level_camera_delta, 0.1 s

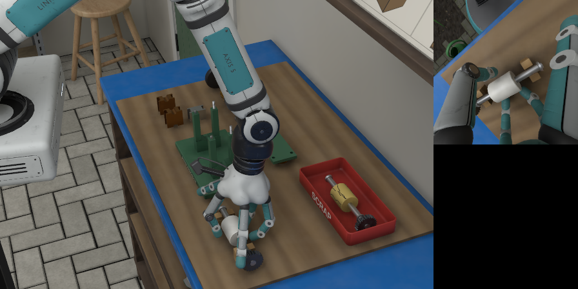R -18 948 1036, -20 98 -7, 92 21 33, 56, tips 0 -37 147, 113 -37 129, 21 29 147, -21 29 146, -112 -36 130. Base. Camera 986, -3 58 81, 100 6 0

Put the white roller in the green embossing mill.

R500500500500500500499t500500500i500500500m499499500r500500500l499500499 B500500500
